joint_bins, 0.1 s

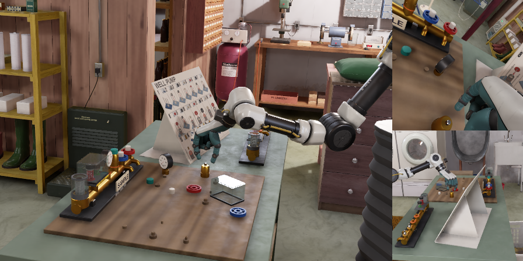R joints 25 11 81 -17 -81 47, 545 -389 957, 0 0 -100, 64 -77 0, 22, tips 15 21 124, 15 72 125, 6 43 74, -10 40 66, -21 39 59. Torso joints 446. Base. Camera 1048 1028 1482, -30 -91 -28, -95 30 4

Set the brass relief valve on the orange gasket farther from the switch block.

126 127 124 127 134 130 59 128 128 128 128 128 128 128 128 128 128 128 128 128 128 128 128 128 128 128
